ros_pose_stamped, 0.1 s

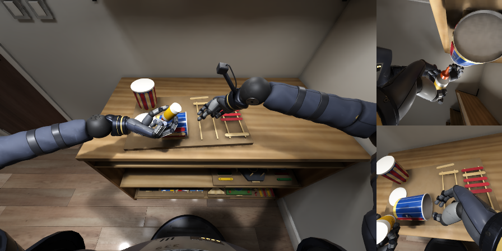R 504 -41 137, -15 69 -70, 90 -19 -39, 21, tips 15 29 125, 24 64 125, 6 65 125, -10 40 66, -21 39 59. L 460 71 188, 57 -76 31, 53 64 56, 29, tips 15 -23 125, 24 -67 125, 6 -69 126, -10 -43 55, -22 -42 50. Base. Head 1 50. Camera 128 1 527, 64 1 -77, 2 -100 0
right_pose: {position: {x: 0.5040, y: -0.0411, z: 0.1369}, orientation: {x: -0.758, y: -0.526, z: -0.146, w: 0.357}}
right_gripper: {position: 0.0210}
right_thumb: {thumb_x: 0.0149, thumb_y: 0.0287, thumb_z: 0.1245}
right_index: {index_x: 0.0241, index_y: 0.0644, index_z: 0.1253}
right_middle: {middle_x: 0.0065, middle_y: 0.0650, middle_z: 0.1253}
right_ring: {ring_x: -0.0099, ring_y: 0.0400, ring_z: 0.0661}
right_little: {little_x: -0.0212, little_y: 0.0394, little_z: 0.0592}
left_pose: {position: {x: 0.4602, y: 0.0711, z: 0.1884}, orientation: {x: 0.411, y: 0.417, z: -0.116, w: 0.802}}
left_gripper: {position: 0.0294}
left_thumb: {thumb_x: 0.0153, thumb_y: -0.0234, thumb_z: 0.1248}
left_index: {index_x: 0.0240, index_y: -0.0667, index_z: 0.1255}
left_middle: {middle_x: 0.0061, middle_y: -0.0689, middle_z: 0.1257}
left_ring: {ring_x: -0.0099, ring_y: -0.0427, ring_z: 0.0553}
left_little: {little_x: -0.0222, little_y: -0.0420, little_z: 0.0504}
base: {forward: 0.0000, left: 0.0000, turn_left: 0.000}
head: {pan: 0.022, tilt: 0.873}

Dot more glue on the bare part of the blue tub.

right_pose: {position: {x: 0.5056, y: -0.0426, z: 0.1398}, orientation: {x: -0.763, y: -0.530, z: -0.141, w: 0.342}}
right_gripper: {position: 0.0208}
right_thumb: {thumb_x: 0.0154, thumb_y: 0.0288, thumb_z: 0.1245}
right_index: {index_x: 0.0240, index_y: 0.0643, index_z: 0.1252}
right_middle: {middle_x: 0.0071, middle_y: 0.0647, middle_z: 0.1253}
right_ring: {ring_x: -0.0099, ring_y: 0.0399, ring_z: 0.0661}
right_little: {little_x: -0.0209, little_y: 0.0394, little_z: 0.0593}
left_pose: {position: {x: 0.4597, y: 0.0650, z: 0.1833}, orientation: {x: 0.412, y: 0.417, z: -0.117, w: 0.802}}
left_gripper: {position: 0.0145}
left_thumb: {thumb_x: 0.0158, thumb_y: -0.0335, thumb_z: 0.1228}
left_index: {index_x: 0.0233, index_y: -0.0618, index_z: 0.1244}
left_middle: {middle_x: 0.0058, middle_y: -0.0638, middle_z: 0.1245}
left_ring: {ring_x: -0.0100, ring_y: -0.0428, ring_z: 0.0552}
left_little: {little_x: -0.0218, little_y: -0.0421, little_z: 0.0503}
head: {pan: 0.020, tilt: 0.872}
